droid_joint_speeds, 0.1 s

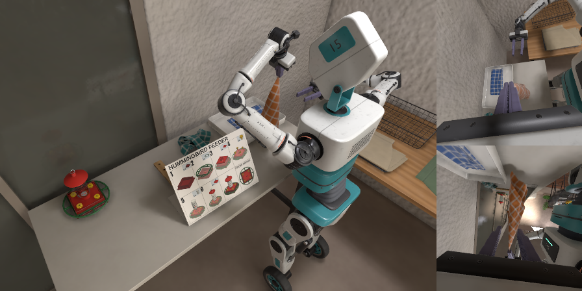R joints 88 88 -112 97 4 74 -115, 385 -265 250, 12 99 0, -99 12 0, 45. L joints 126 28 -72 97 -61 85 -5, 377 -16 485, 24 -49 -84, -97 -10 -22, 2. Torso joints 399. Base. Camera -314 923 1120, 56 -46 -69, -64 -77 0

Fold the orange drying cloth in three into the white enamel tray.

[0.00, 0.00, 0.00, 0.00, 0.00, 0.00, 0.00, 0.65, -0.04, -0.02, 0.04, -0.02, -0.06, 0.04, -0.32, 1.00, 0.000, 0.000, 0.000, 0.00]
